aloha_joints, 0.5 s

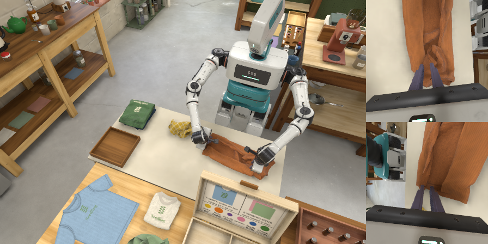R joints 82 12 -102 43 -60 105 -54, 453 -123 833, -61 10 -78, 78 -3 -62, 18. L joints 89 18 -102 46 -68 94 -63, 542 168 854, -31 -10 -95, -95 2 31, 20. Torso joints 332. Base. Camera 1304 68 2018, -59 -26 -76, -40 91 0
[1.554, 0.307, -1.786, 0.809, -1.192, 1.634, -1.101, 0.16, 1.438, 0.202, -1.786, 0.757, -1.050, 1.826, -0.947, 0.14, 0.332, 0.000, 0.000, 0.000]

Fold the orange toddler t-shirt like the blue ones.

[1.674, 0.472, -1.797, 1.129, -1.222, 1.461, -0.977, 0.16, 1.605, 0.425, -1.778, 1.216, -1.121, 1.582, -0.764, 0.14, 0.332, 0.000, 0.000, 0.000]
